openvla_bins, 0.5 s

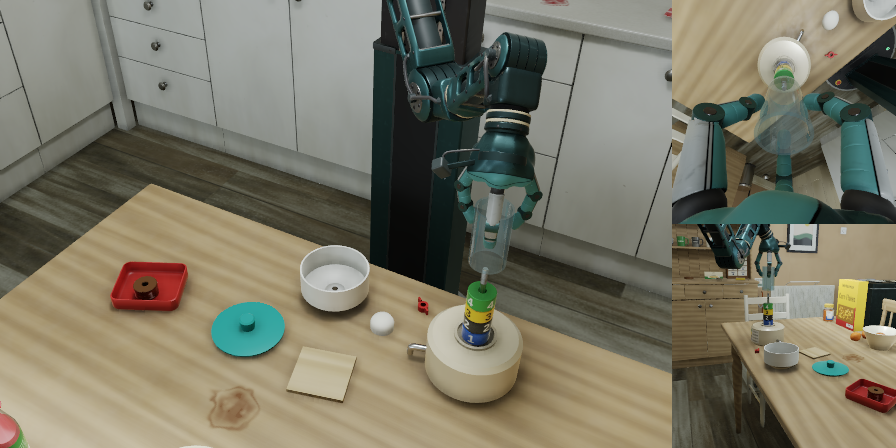R 232 1 1084, 2 78 63, 25 -61 75, 52, tips 0 -34 153, 30 17 152, -30 17 152. Camera 1009, -1 -78 -63

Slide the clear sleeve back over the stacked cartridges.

129 169 162 128 128 128 65 128 128 128 129 128 128 128 128 128
